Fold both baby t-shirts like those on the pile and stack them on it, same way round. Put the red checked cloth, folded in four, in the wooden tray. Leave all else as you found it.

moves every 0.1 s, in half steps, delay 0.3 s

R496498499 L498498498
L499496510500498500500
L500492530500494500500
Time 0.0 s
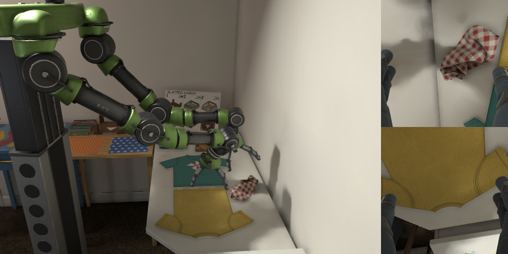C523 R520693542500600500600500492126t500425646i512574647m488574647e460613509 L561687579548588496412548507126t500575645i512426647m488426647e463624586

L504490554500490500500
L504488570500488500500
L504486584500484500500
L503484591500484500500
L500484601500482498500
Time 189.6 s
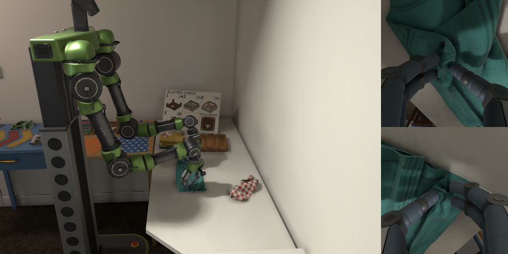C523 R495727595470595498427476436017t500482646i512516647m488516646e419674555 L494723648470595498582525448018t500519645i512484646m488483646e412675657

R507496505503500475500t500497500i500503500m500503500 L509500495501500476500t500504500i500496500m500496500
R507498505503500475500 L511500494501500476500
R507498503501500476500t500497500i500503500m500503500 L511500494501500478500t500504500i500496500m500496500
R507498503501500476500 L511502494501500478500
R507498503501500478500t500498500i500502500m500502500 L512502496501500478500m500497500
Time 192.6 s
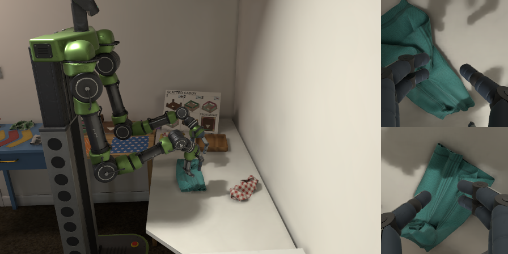C523 R504710599514598511425518436034t500474646i512525647m488526647e405677550 L511707650515598491586482452040t500529646i512472647m488472646e404676658

R503496518498494502500 L482498513504504501500t500499500i500501500m500501500
R506494529496492503500 L471500520504508501500
R509492535495490505500m500499500 L463500525506510501500
R510492541495488505500 L458500528506512501500t500496499i500503499m500503499
R512490545495486505500t500501500i500499500 L454498531508514503500t500499500i500501500m500500501
R511492549495484505500 L450498529508516503500t500496499i500503499m500503499
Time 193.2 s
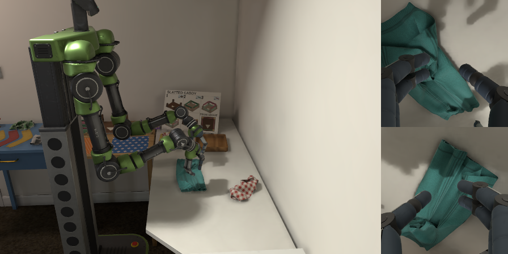C523 R505709602512599510427516434034t500474646i512525647m488526647e407677551 L509707652515599493585484450039t500529646i512473647m488473646e403676658

R512492553493484507500 L448498530508516503500t500499500i500501500m500501500
R512494557493482507500m500499500 L445498528511518505500t500497499i500502500m500503499
R513492561493482507500t500501500i500499500 L443500528511518505500t500500501i500501501m500501501
R511494563493480507500m500499500 L445500526508520503500t500497500i500502500m500502500
R511494565491480507500 L445504522507522503500t500500501m500501501
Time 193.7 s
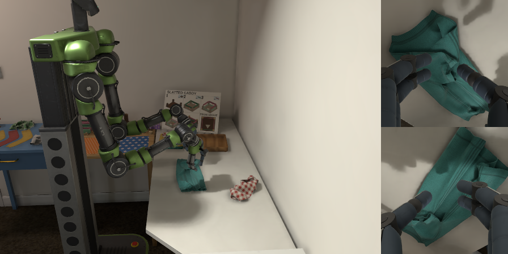C523 R508708611507599507433510426033t500475646i512524647m488525647e416675556 L499707658513599497579488441033t500525645i512475646m488475646e396677658

R510496567491480507500i500499500m500499500 L448510519507524503500t500497499i500503499m500503499
R508496570493480507500 L450520517505526503500t500500501i500500501m500501500
R506498570495480507500 L456526514503524504500i500500501
R504500570495482507500 L459530512502524502500t500501500
R502502568495482505500 L465528509502520502500
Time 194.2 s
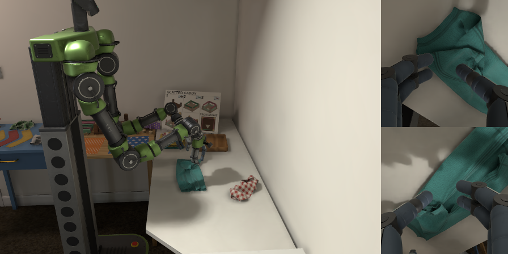C523 R510707624501600501444502418031t500475646i512523647m488524647e426671564 L488708663510599501570493429029t500523645i512478646m488478646e390677657

R502504568497484505500 L471524506502516502500
R502504568497484505500 L480516503500510502500
R501506566497484505500
R499508567497484507500 L496502499
R497510563497486507500t500501500
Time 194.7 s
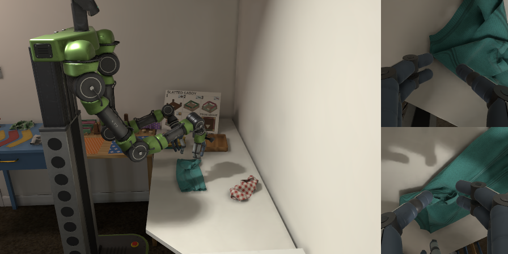C523 R511708638497600497454496411030t500475646i512523647m488523646e435665574 L481714665509600501559495419030t500524645i512477647m488477646e385677656

R497510561499486504500
R496510557499486504500
R495510553499486504500
R495510551499488504500
R494510545498490502500
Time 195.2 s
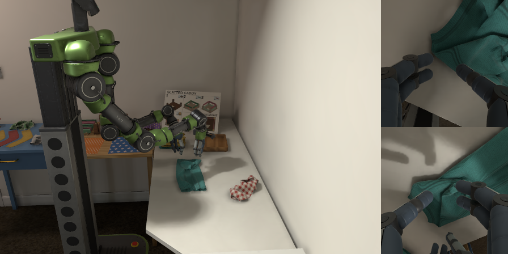C523 R511710652494600494464492407030t500476646i512523647m488523646e441658583 L480715666509600500558495418030t500524645i512477647m488477646e384677655

R494508541498490502500
R493508535498492502500
R494506529498492502500
R495504519
hold
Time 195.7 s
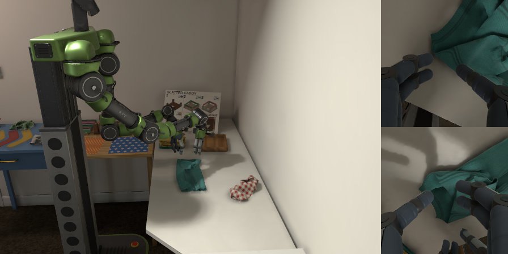C523 R511712662492599492472490404030t500476646i512523647m488523646e446651591 L480715666509600500558495419030t500524645i512477647m488477646e384677655

hold
hold
hold
hold
R500506500 L498506500
R500516502t500499500i500501500m500501500 L498516500
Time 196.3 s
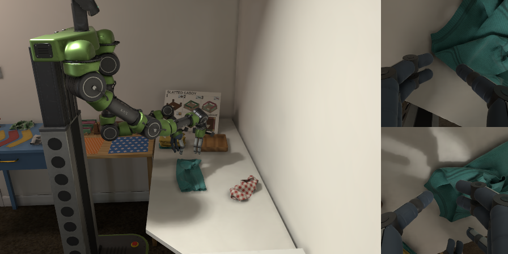C523 R510713665491599491475489404030t500476646i512523647m488523646e448647594 L480714665509600500558495419030t500524645i512477647m488477646e384677655

R501526504 L498526502
R501534504t500498500i500502500 L498530502502502500500
R501538504m500501500 L498534502
R503540504502500500500t500498500i500502500m500502500 L498536502
R503540504i500501500 L498538502
R503538506i500501500 L496536503
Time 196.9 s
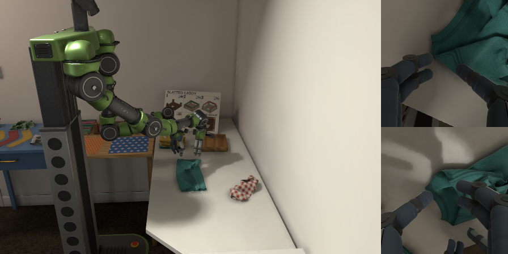C523 R510717666491599491475489404031t500475646i512524647m488524647e449645596 L480718666508600500558495418030t500524645i512477647m488477646e384677655

R501534504t500499500 L498532502
R501528504 L498526500
R498518500 L498518500
hold
hold
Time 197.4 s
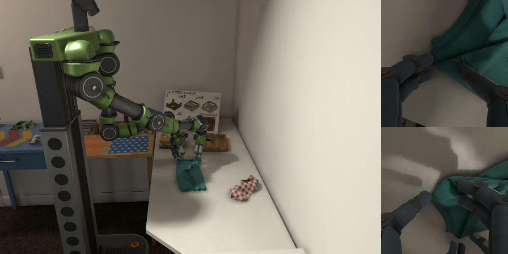C523 R511725667490599491475489404035t500473646i512526647m488526647e453639599 L480725667508600501557496418030t500524645i512477647m488477646e383677655

hold
hold
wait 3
R495496495
L497496496
hold
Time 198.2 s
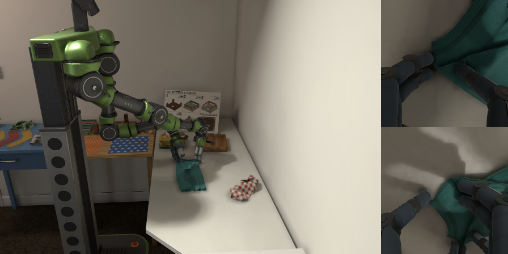C523 R511728668491599491475489404036t500473646i512526647m488526647e455633602 L480728667509600501557496418030t500524645i512477647m488477646e383677655

hold
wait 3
R498498498 L500500498
R497502496 L500502498
R497504496 L500506500
R497506496 L500506500
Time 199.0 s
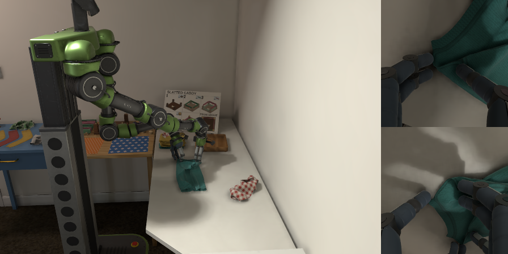C523 R511728667491599491475489404036t500473646i512526647m488526647e454636601 L480728667508600501557496418030t500524645i512477647m488477646e383677655

R497506496 L500508498
R495506497 L500506498
L500508498
L500506498
Rt500498500 L500508498t500500501
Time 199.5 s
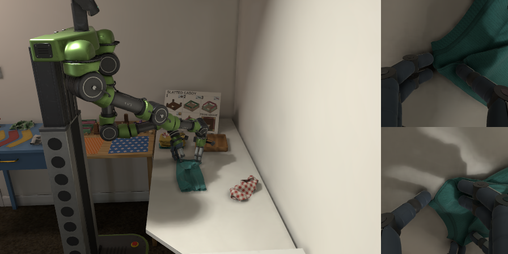C523 R511729668491599492475489404035t500474645i512526647m488526647e456632602 L481729667509600501557496418030t500524645i512477647m488477646e383677655

L500506498
Li500502500
R495504495t500498501 L498504500t500497499i500505499m500503500
R495506495t500501500i500498499m500498499 L500504498t500493498i500508498m500506499
R495506493t500506499i500494499m500494499 Lt500488496i500511497m500510498
R495504491t500513496i500488497m500489497 L501504496t500483493i500513495m500513496
R492504487t500522492i500482495m500483495 L501502494t500486494i500511496m500512496
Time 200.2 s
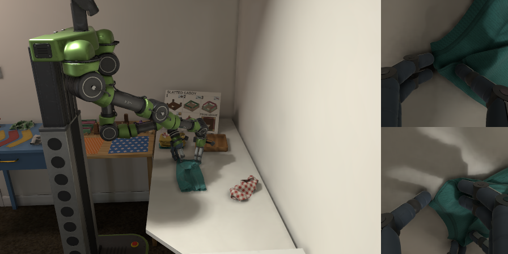C523 R511729668491599492475490404035t500474645i512526647m488526647e457630603 L481729667509600501557496418028t500523645i512478647m488477646e383677655

R492500487t500520492i500484495m500484495 L501500494t500489496i500509497m500510497
R492498487t500515494i500487496m500487496 L501500494t500496500i500505500m500505500
R492500489t500510497i500489497m500489497 L501504494i500504500m500504500
R494500489t500504500i500494499m500494499 L501504492t500496500
R494500489t500504500m500493499 L503506492t500494498i500506498m500506498
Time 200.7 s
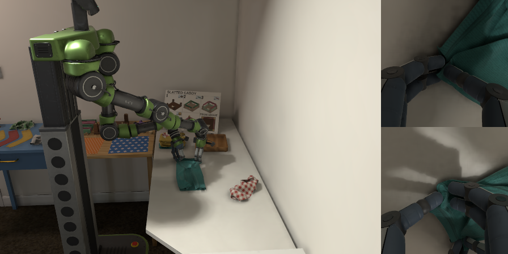C523 R511730667491599491475489404001t500492639i512511642m488511642e457630603 L481730666509600501557496418000t500507639i512492642m488491642e384676655

R496502488t500504500i500497500m500493499 L503506492t500495499i500505499
R496504488t500506499i500495499m500492498 L503504493t500490496i500509497m500510497
R496506488 L503504493
R494506489t500511495i500492497m500488495 L503504493t500484491i500515493m500515494
R494506489i500492497 L503504492
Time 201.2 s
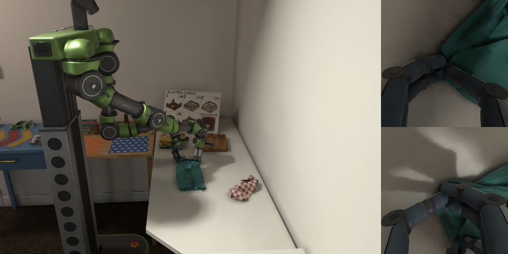C523 R510730665491599491475489404000t500496639i512504642m488508643e453637599 L482730665509600501557496418000t500506641i512493644m488491643e384676655

R494504489t500514492i500489495m500485493 Lt500483490i500516492m500517493
R494504489t500515491i500489495m500484493 L503504493
R494504489t500516491i500489495 L501502494t500483490
hold
Ri500489495m500484493 L501504496
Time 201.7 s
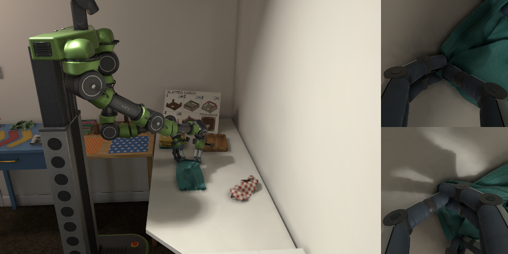C523 R510730664491599492475490404000t500497640i512502642m488507643e452640597 L482730664508600501557496418000t500506641i512494644m488491644e384676656

hold
hold
Rt500517490i500489494
hold
hold
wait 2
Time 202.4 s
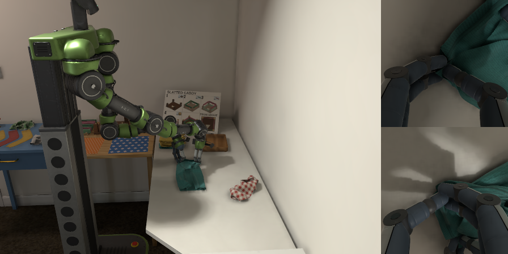C523 R510730663491599492475490404000t500497640i512501642m488506644e451642596 L483730664508600501557496418000t500506641i512494644m488492644e385676656

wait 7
R497498494 L499494496
R497488492m500484492 L499486492
R498480488 L499476490t500482490
R498470488 L498468488
R498464486m500483492 L498464486
R498462484 L500460484m500517492
R497462482502500500500 L499460482
R499460480504500499500i500488494 L501458480502500498500
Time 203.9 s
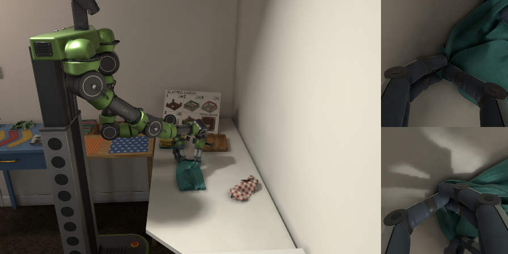C523 R510728661491599491475489404000t500497640i512501642m488506644e449646594 L483727663508600501557496418000t500506641i512495644m488492644e384676656

R501458478506500501500 L501458478
R500458474506500501500 L500456474504500497500
R500458472508498501500 L500454470504500499500
R500458470508498501500t500517491 L499454468504500499500
R501456465510498501500 L501456465504500499500
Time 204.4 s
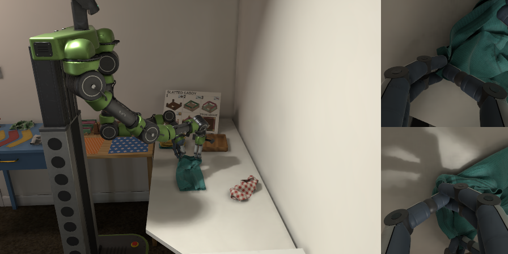C523 R510720658491599493475491404000t500498640i512501643m488506645e446651589 L483720659509600501557496418000t500506641i512495644m488492644e384676656

R501458464510500503500m500482491 L501456462504500499500
R500458460510500503500t500517490i500487493 L500458458506500499500
R500460456510500503500i500486493 L500458456506500497500
R502462455510498503500m500481490 L501460453506500497500
R501466451510498503500 L501462451
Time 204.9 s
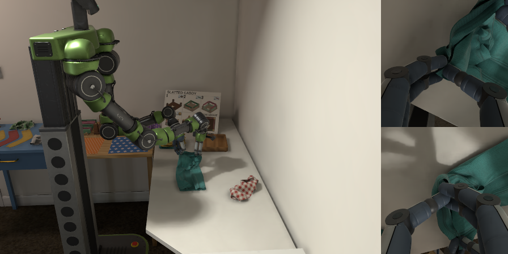C523 R510712653490600499476497403000t500498640i512501643m488507645e443656583 L484711653510599504557498418000t500506641i512495644m488492644e384676657

R501468451510498503500i500486492 L503466447504500499500
R503472447510498501500 L502470445504500499500
R502474445512498500500 L502474443506500499500
R502478443512498502500 L502476441506500497500
R502482443512500502500 L502480441506500497500
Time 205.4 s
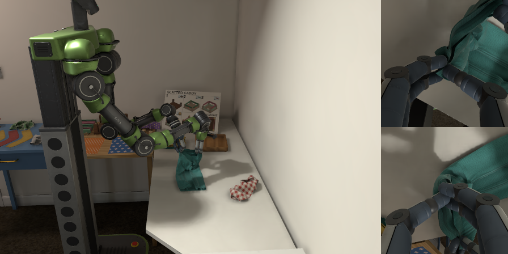C523 R511704644489599507477504403000t500498640i512501643m488507645e441660576 L484703644511599508557500418000t500506641i512495644m488492644e386676657

R502486443510500503500 L502486441
R502490443510500503500 L502490441504500499500
R502492445510498501500 L502494443504500499500
R500496460508498501500 L500496458
L499498476502500498500
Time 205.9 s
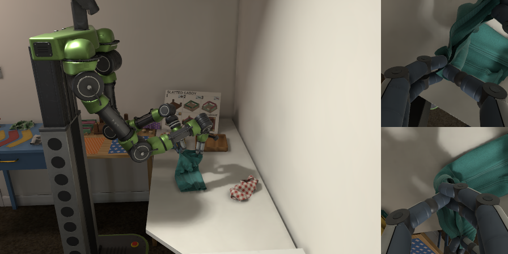C523 R512700633488598515477512403000t500498640i512501643m488507645e439664569 L485699633512599512557503418000t500506641i512495644m488492644e390676657

hold
R498500498
L498500500500500500500
hold
hold
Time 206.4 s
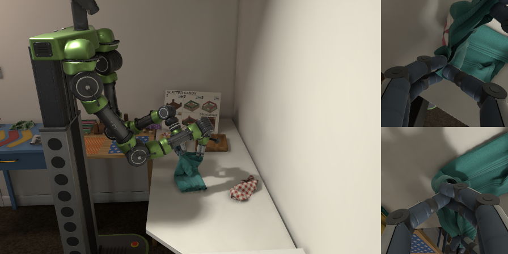C523 R512699626487597520478517404000t500498640i512501643m488507645e438665564 L486698625513598514557504418000t500506641i512495644m488492644e393676657

hold
R500500502
hold
hold
hold
hold
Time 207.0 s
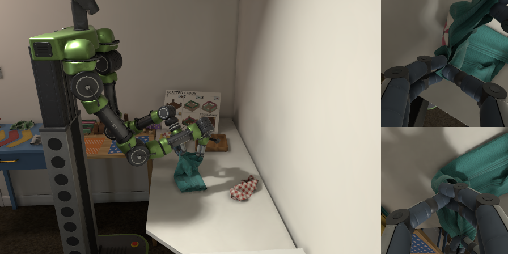C523 R512700626487597520478517404000t500498640i512501643m488507645e438665564 L486698625513598514557504418000t500506641i512495644m488492644e393676657

R499498496 L499498496
R499496480504500499500 L499498482502500500500
R501496462508500501500 L501498465504500499500
R501500447510500501500 L503502451506500499500
R500506441512498502500 L502508445506500499500
R500512443512498502500 L502514445506500499500
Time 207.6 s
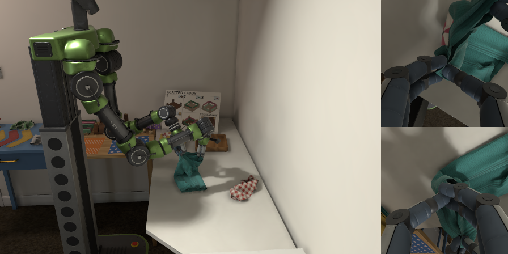C523 R513700625487597521478517404000t500498640i512501643m488507645e438665564 L486698624512598514557505418000t500506641i512495644m488492644e393676657

R500518445512498502500 L501518449
R501522447510500501500 L501522451504500497500
R501524451510500501500 L502526455504500497500
R501526453510498501500 L502528455504500497500
R502528455510498503500 L500530460504500497500
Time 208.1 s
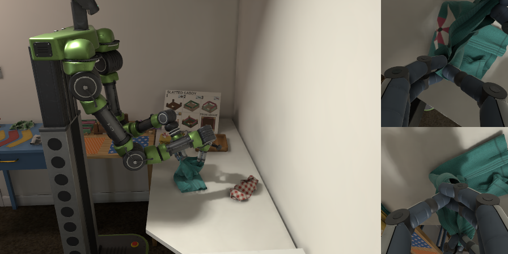C523 R513702614485595529479525406000t500498640i512501643m488507645e436667559 L487700614513598518557508418000t500506641i512495644m488492644e397676654

R500530458510498501500 L501532462504500499500
R501532462510498501500 L499532466504500499500
R499532466508500501500 L500532470504500499500
R499532468508500501500 L500532472504500497500
R500530472508500501500 L501532476504500497500
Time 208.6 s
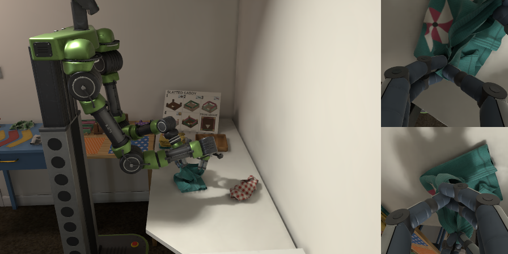C523 R514707605484592535479532408000t500498640i512501643m488507645e434668554 L487707605514597521557510419000t500506641i512495644m488492644e399676652

R500530474508498501500 L501532478504500497500
R501528476508498501500 L499532480
R499528478508500501500 L499532482504500499500
R499526480506500501500 L498528486
R498526484506500501500 L498528488504500499500
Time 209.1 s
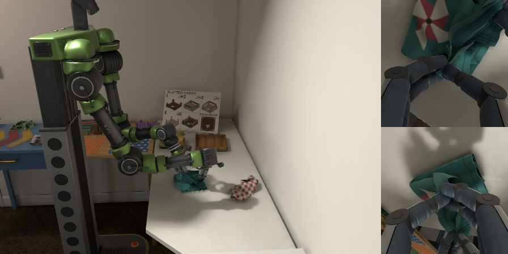C523 R514714599483590541479537410000t500498640i512501643m488507645e433669551 L488713600515596524557512419000t500506641i512495644m488492644e400675650

R500522486506500499500 L499526490
R498520488506500499500 L499522492502500498500
R499514490
L498506498
L498502500
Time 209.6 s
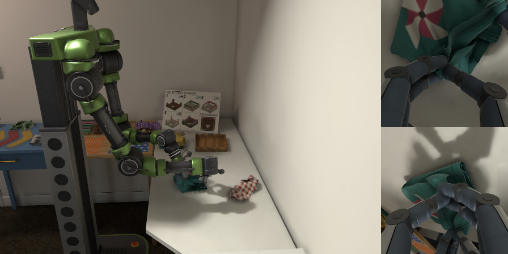C523 R514719595483588545479542411000t500498640i512501643m488507645e434668549 L488719597515595526557513419000t500506641i512495644m488492644e401675649

hold
hold
hold
hold
hold
R498498502 L498500502
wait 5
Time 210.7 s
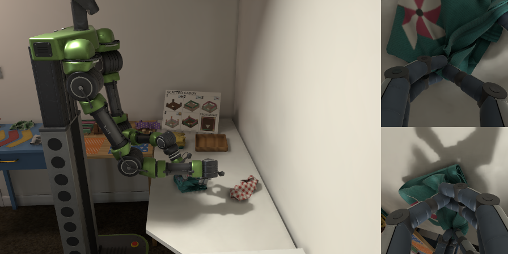C523 R514721594483587546479543412000t500498640i512501643m488507645e434668549 L488721597516595527557513419000t500506641i512495644m488492644e401675649

hold
R498500498 L500500498
R499502496 L499500494
R499502492500498502500 L500502488
R501504490 L502504484
R500504488 L504504483
R502504488 L503504481
R502504488 L501504482
R500504488 L502506484
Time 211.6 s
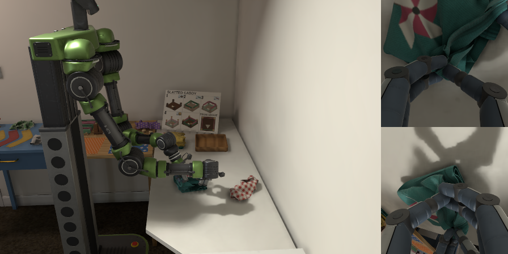C523 R514721593482587546480543412000t500498640i512501643m488507645e435668549 L488722595516595527557513419000t500506641i512495644m488492644e402675648

R501504490 L502504486
R501502492 L502504488
L501502492
R500500498
hold
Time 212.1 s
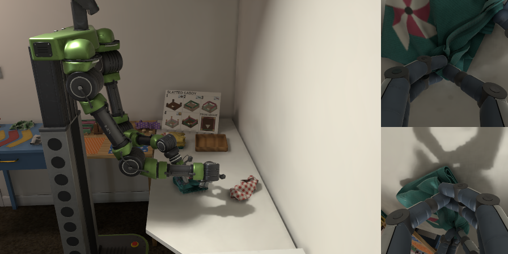C523 R515723591482587546480543412000t500498640i512501643m488507645e436668548 L489723592516595527558513419000t500506641i512495644m488492644e404674646

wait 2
R497498496494500501500t500515491i500488493m500483491 L500498498498500500500t500486493i500512495m500513494
R495500493490500499500t500504498i500498498m500492496 L501498496494500499500t500488494i500511496m500512495
R495500491488500500500t500491503i500509502m500503500 L503496493490502499500t500492497i500506498m500508497
R494500489486500500500t500487505i500512503m500507501 L503496493488502498500t500504502i500496501m500498501
R494500489486500500500t500482505i500513503m500512502 L503496493488502498500t500511504i500489502m500492502
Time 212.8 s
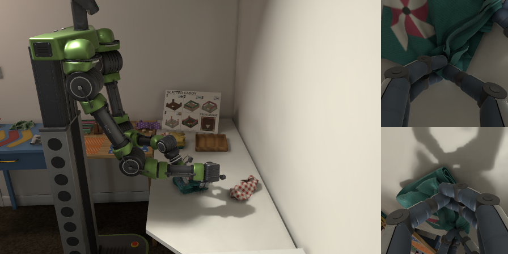C523 R515723590482587546480542412000t500498640i512501643m488507645e436668548 L489723591516595526557513419000t500506641i512495644m488492644e404674646

R494500489486500500500t500489503i500508502m500508502 L503496493488502498500t500512504i500489502m500492502
R494500489486500500500t500491501i500509501m500508501 L503498492488502498500t500514503i500485502m500488502
R494500489486500500500t500497500i500505500m500504500 L503498493488502498500t500506501i500490501m500495501
R494500489486500500500t500495500i500507500m500507500 L503498493488502498500t500507500i500487500m500493500
R494500489486500500500t500496500i500505500m500505500 L505496493488502498500i500490500
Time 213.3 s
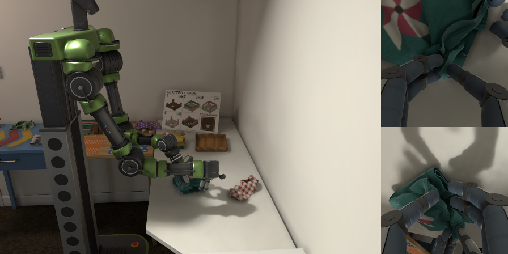C523 R515723587482591538480534408015t500483645i512514646m488515647e435668548 L490722589517597519557506418010t500514645i512487646m488487646e404675647

R496500484486500498500 L503498490488504498500
R497500482488500498500 L504500485490504499500i500501500
R497500480488500498500 L501502482490504499500i500505500
R499500478488500500500 L503502479490504499500i500506500
R499500478488500500500 L503502479490504497500i500505500
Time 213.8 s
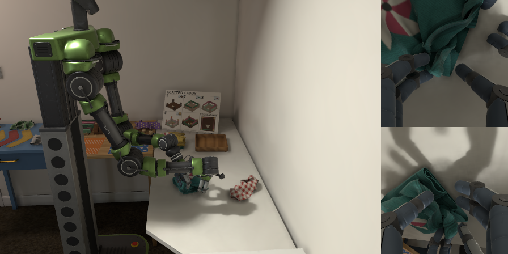C523 R514724585482594528480525405029t500476646i512522647m488522647e434669549 L492722587518598511555499417032t500524646i512472647m488478647e403675648

R499500478488500500500 L503502479490504497500i500504500
R499500478488500498500 L503504479490504497500
R497500478488500498500 L503504479490504497500
R497500478490500497500 L503502479490504497500
R499500478490500499500 L503502479490504499500i500498500
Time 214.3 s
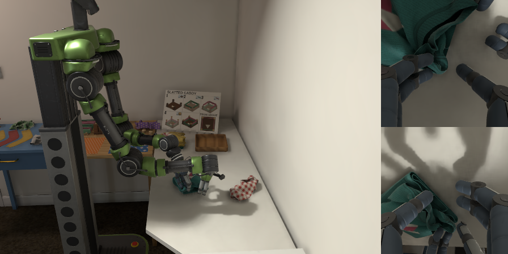C523 R514724580482596521480517404030t500476646i512523647m488523647e434669548 L492723583519598503553492416030t500524646i512478646m488477647e403675648

R499500478490500499500 L501502480490504499500
R499498478488500500500i500501500 L503500481492504499500i500497500m500499500
R501482478 L502484484
R503466477t500499500m500501500 L500468486496502499500t500501500
R505450477498500498500 L498454486
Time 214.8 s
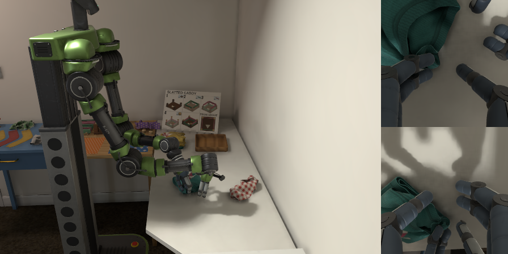C523 R514724575483598513480510403030t500476646i512523647m488523647e433669548 L493724578520598496550486415030t500524646i512478646m488477647e404675647

R505444477i500501500 L496450488i500499500m500499500
R505442477t500499500m500501500 L496448488
R507442477t500499500i500501500m500501500 L497446490t500501500i500499500m500499500
R507442477 L497446490m500499500
R505444479 L497450490
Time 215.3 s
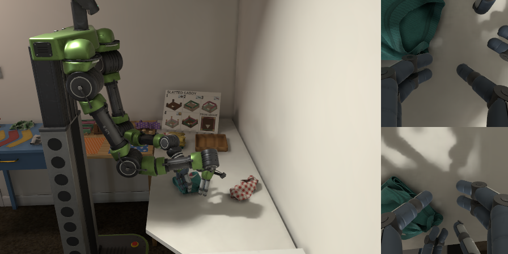C523 R515718570484598509480506402032t500475646i512524647m488524647e434669547 L494718575521598493549483415032t500525646i512476646m488476647e405674646

R502460486 L497464492
R501476492
hold
hold
hold
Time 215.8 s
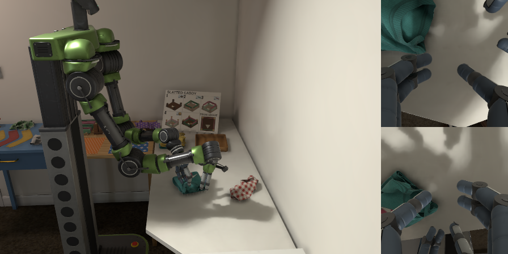C523 R516707566484598509480506402033t500474646i512525647m488525647e436668546 L494708573521598493549483415034t500526646i512475647m488475647e407674645

hold
L500496512
L500494526501502504500
L502492542501504506500
L501490552501504508500i500499500
L501490561501506508500
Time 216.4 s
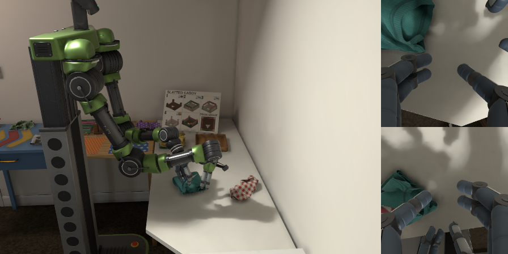C523 R516706565484598509480506402033t500474646i512525647m488525647e437667546 L494707573521598493549483415034t500526646i512475647m488475647e407674644

L499492567501506510500
L500494573499506510500
L501494577500506512500t500501500m500499500
L499496579500508512500
L499496581502508512500
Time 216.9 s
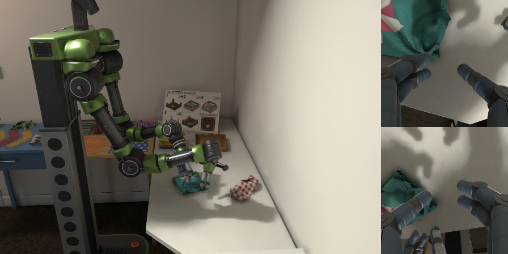C523 R516706565484598509480506402033t500474646i512525647m488525647e437667546 L494706583516599493547486413034t500526646i512475647m488475647e406674647

L498498583499508510500
L498500585499508508500
L495506590495508505500
L495512590492510501500
L493520582492508497500
